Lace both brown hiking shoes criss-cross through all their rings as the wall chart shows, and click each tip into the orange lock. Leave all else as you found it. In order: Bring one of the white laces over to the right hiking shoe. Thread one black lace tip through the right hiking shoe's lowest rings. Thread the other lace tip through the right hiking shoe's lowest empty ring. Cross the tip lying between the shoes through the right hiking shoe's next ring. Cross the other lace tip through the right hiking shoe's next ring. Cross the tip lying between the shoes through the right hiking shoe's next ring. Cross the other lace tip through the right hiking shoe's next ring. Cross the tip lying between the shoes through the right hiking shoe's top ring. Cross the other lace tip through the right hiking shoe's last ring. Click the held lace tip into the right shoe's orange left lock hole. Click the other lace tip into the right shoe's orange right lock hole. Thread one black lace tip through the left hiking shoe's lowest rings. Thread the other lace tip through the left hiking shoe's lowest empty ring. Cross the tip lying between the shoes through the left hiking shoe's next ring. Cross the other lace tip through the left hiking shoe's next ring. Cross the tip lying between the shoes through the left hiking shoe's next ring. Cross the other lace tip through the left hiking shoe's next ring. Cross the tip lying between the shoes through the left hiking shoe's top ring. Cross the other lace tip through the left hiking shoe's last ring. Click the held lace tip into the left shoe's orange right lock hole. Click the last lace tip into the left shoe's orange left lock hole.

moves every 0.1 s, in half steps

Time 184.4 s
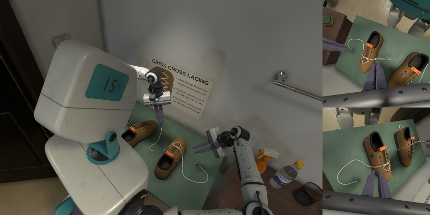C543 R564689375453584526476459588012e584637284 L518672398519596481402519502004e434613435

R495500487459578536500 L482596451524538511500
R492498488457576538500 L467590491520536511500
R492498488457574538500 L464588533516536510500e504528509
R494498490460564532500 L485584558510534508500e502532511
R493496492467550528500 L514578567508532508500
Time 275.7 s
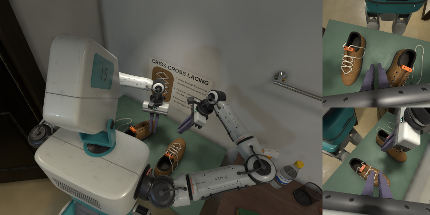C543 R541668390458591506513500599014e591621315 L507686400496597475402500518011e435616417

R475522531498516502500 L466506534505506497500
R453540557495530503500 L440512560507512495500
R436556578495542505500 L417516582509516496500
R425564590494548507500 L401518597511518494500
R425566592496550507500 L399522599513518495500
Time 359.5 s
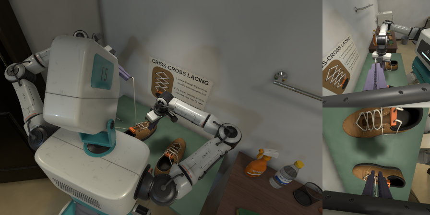C543 R505688409480596518426497432012e577626351 L472619426580553471466500406003e361613408

R503498503487552520500 L436526541
R505498503482572527500 L416536555502500502500
R507498504479584532500 L416552555505502507500
R506498501474586533500e521506472 L433570543509504516500e487512493
R508500500470586534500 L467596521518506531500e500496498
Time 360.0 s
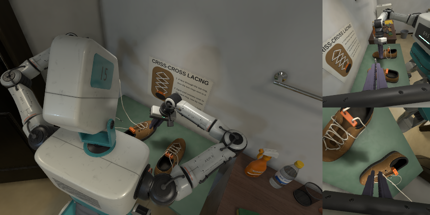C543 R506688409467593518406466501012e582628345 L453634439575560472464502407003e355620406

R508500500468586534500 L500616500526508542500
R507502497464586533500 L519630486528510549500
R505502495462584533500 L525634481530512552500
R503502495458582534500 L517634479528514551500
R502502492456582533500 L506630475526514549500e552472524
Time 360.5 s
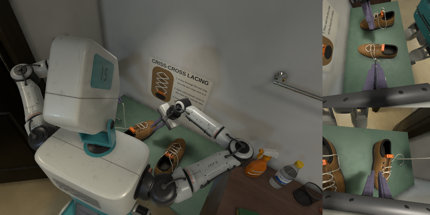C543 R508688408452586518454458578012e586631337 L457670434536592486451506413003e364615411

R502502492454580533500 L480624469522514542500e536482514
R498502489452578534500e512502474 L454616467519512535500e515498507
R496500489448576534500 L439608478514512528500e501514506
R496498491446574533500 L436598494509512523500e495520505
R495498493444572533500 L438590513506510518500e491524504
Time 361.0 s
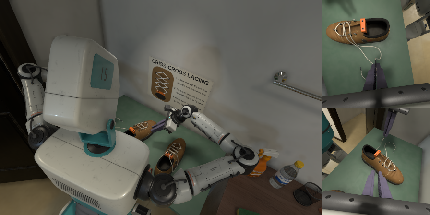C543 R507689406440578518523495597012e589632331 L445698429508600497441503419003e368616413

R493496492444566533500 L441582528505508513500e487532505
R493496492453554527500 L441580534504508509500e479548504
R495498495465540519500 L444578539503506507500e475552501
R497498497479522512500 L450568540503504505500e476554499
L455556537502504502500e477544495
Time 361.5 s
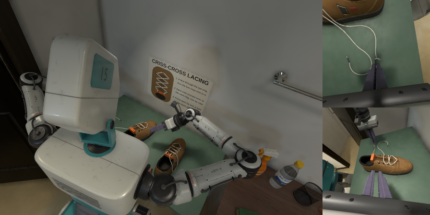C543 R506688404432571519559539571012e590632327 L428721439500600500435499424003e363628414

L460542534
L465526531
R500500500500500500500 L467514530
L470510526
L477506520502500500508
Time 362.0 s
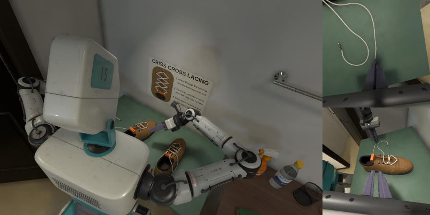C543 R506688404432571519559539571012e590632327 L419727447500600500435500424004e359633412

L485502511500500500522
hold
L500500502
hold
L500498500
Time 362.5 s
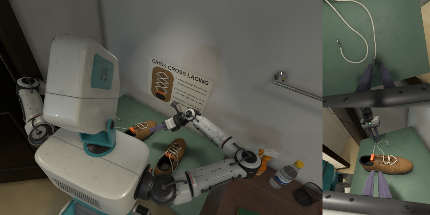C543 R506688404432571519559539571012e590632327 L418727448500600499435499424026e358634412

L502488500502504500500
L504478499502512500500
L511472496500536500500
L519474496498560500500
L525482497500578500500e516486510
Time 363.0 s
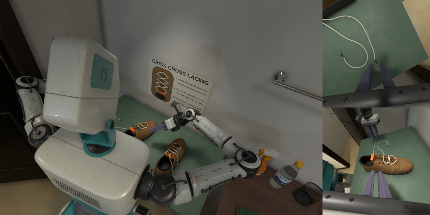C543 R506688404432571519559539571012e590632327 L421721448500600500413500451026e358632412

L527492498500590500500
L527496500500594500500
L528500502500596500500
L530500504500596500500
L529500506500596500500e527498516
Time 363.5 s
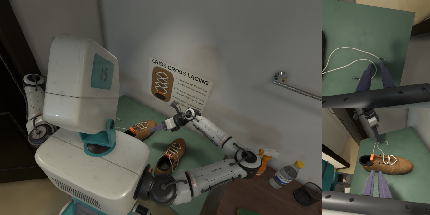C543 R506688404432571519559539571012e590632327 L428721448500600500405500530026e364631416

L530498511500596500500e526492514
L532498513500596500500
L534498514500596500500
L535498516500596500500
L537498516500596500500
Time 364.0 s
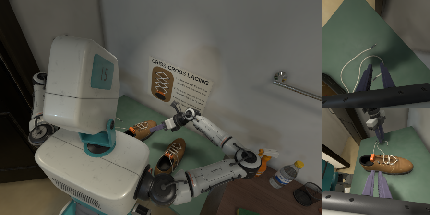C543 R506688404432571519559539571012e590633327 L438720452499600500475500597026e373631420

L540500515500596500500e539500517
L542500515500594500500
L542502515500588500500
L534512512500570500500
L525520508500548498500
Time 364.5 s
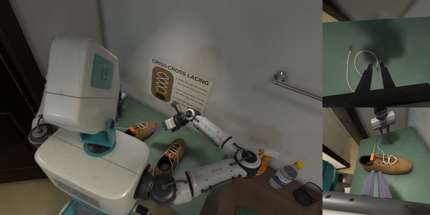C543 R506688404432571519559539571012e590632327 L448721456499600500546500589026e383633424

L511522505500524498500
L503518503
L502510500500500500500
hold
hold
hold
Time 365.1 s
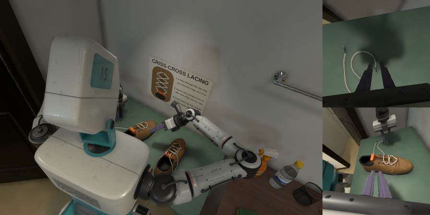C543 R506688404432571519559539571012e590632327 L450725456500600500555500583026e385635425

L498506498500496500500
L499512494500494500500
L499516494500496500500
L500512498
L500506500
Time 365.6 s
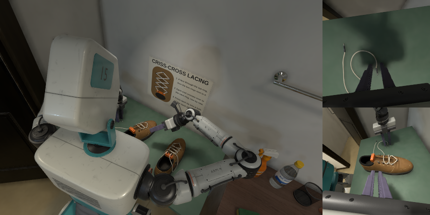C543 R506688404432571519559539571012e590632327 L449728455500600500553500585026e385636425

hold
L500502500500500500474
hold
hold
hold
hold
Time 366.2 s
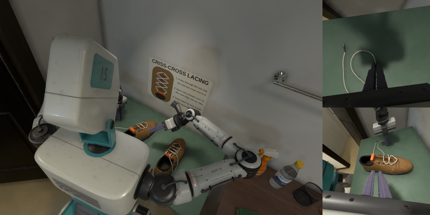C543 R506688404432571519559539571012e590632327 L449728455500600500553500585003e385636425

hold
R497508503 L500486500
R492518507 L502466500500504500500
R485530513 L513436499502512500500e503464497
R482538517 L524416495503518503500
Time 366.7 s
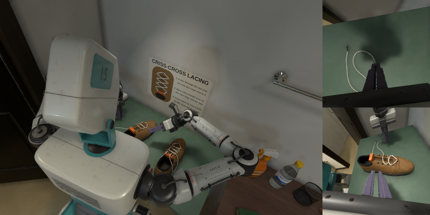C543 R504691406432571518559539571012e589634330 L451720455500600501557499582003e385632425

R484536515 L541408489505526505500
R487526512 L559414482505530505500
R493514505 L573430475507532506500
L585446469507532506500
L586468455505532507500
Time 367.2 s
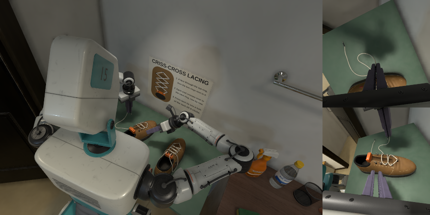C543 R501697408432571518559539571012e588636334 L470698448496600508579499561003e398622425

L578484441505530507500
L564496432507522506500e561480493
L548502431509514506500e554478489
R500500500 L534506440513508507500
L525506452515504507500
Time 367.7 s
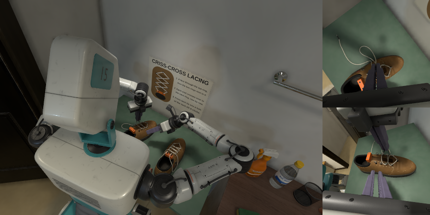C543 R501697408432571518559539571012e588636334 L484698432491598517588500548003e416617423

L517506467511500506500
L511504480507500504500
hold
L500500498500500500500
hold
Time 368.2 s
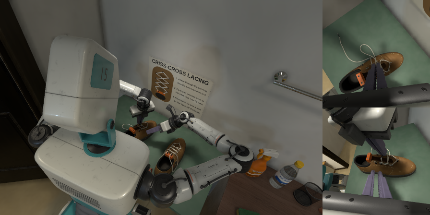C543 R501697408432571519559539571012e588636334 L486698427488597523588500548003e422615421

hold
L500506498502500502500
L503512497503500503500
R500502502 L503516495502496500500
R495506505 L502518490498492498500
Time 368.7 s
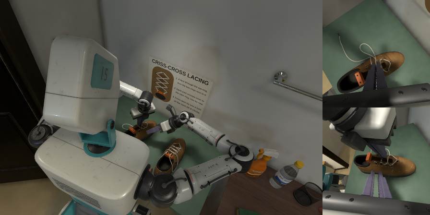C543 R501697408432571519559539571012e588636334 L487701426487596524587500549003e424616421

R490512510 L503514488491488494500
R487518513 L503510486484480488500
R484520515 L503508486481472486500
R484520515 L503508486481468484500
R484518515 L505506487483468484500
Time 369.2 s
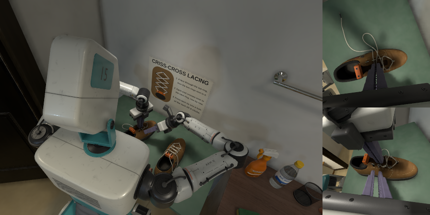C543 R497703412432571518559539571012e586638339 L488704422495600507573499569003e419621423

R484516515 L505504489485472486500
R487512513 L502504492490482492500
R487508512 L501502496495492497500
R488506510
R490504508500500500488
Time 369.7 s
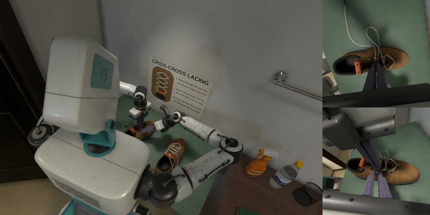C543 R493705416432571518559539571012e583639344 L488704421500600500564500577003e415623425

R495502505
hold
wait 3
L500500500500500500510
L500500500500500500505
R502500498
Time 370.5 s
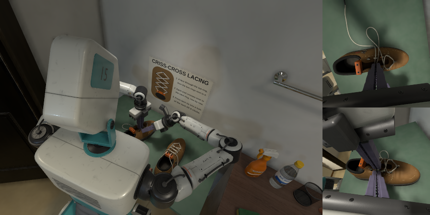C543 R493705416432571518559539571003e583639345 L488704421500600500564500577003e415623425

R505500495
R515500487 L500500500500500500508
R526500477
R535496469 L498498500
R541492464 L498492500
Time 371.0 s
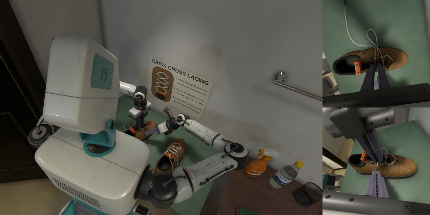C543 R500705410432571519559539571003e586639339 L488704421500600500564500577011e415623425

R538472467 L491482504498500498500
R530442476502498500500 L482468517497502495500
R518412485508496502500 L465460529492504492500
R503386497516492503500 L449460544487504485500
R490368506522488503500 L441462553483506482500e404510497
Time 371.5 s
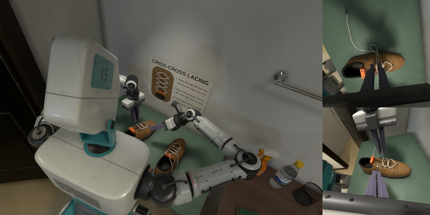C543 R505682406430568522556533576003e590634327 L479695429509599492566500575011e401622425

R481356510526486504500 L439464552482506482500e413512493
R479352512530486504500 L452470543485504484500
R479352514532486505500 L467482528492502490500
R481354514532488505500 L485490513497502495500
R481354514530488504500 L495496505
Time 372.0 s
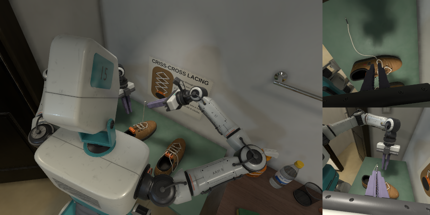C543 R500641409425558531545510589003e589624326 L470689437519597482569499572011e386625424

R481368512526490504500e482458515
R483392511518494502500
R490422508510498502500
R495454503
R498478502502500500500
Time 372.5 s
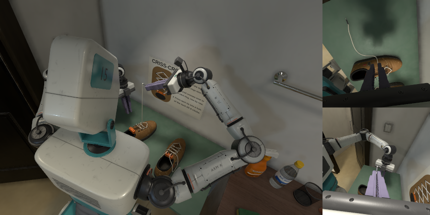C543 R496619411423553535541500591003e585615330 L470689437519597483569500573011e386625424

R498492502
hold
hold
hold
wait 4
R508506483500500500508 L500500500496488501503
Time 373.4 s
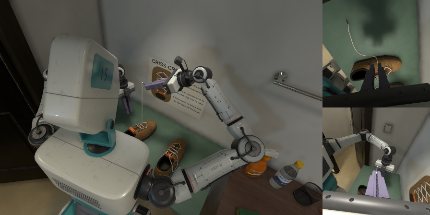C543 R496618411423553535541500591003e584614330 L470689437519597483569500573011e386625424

R514514462 L502498500489470504500
R526526430 L502496502482446506500
R535540407500498498500 L503496505476426509500
R534556411502494490500 L501494504471416512500e498490498
R528574430505486479500 L501496506468414516500
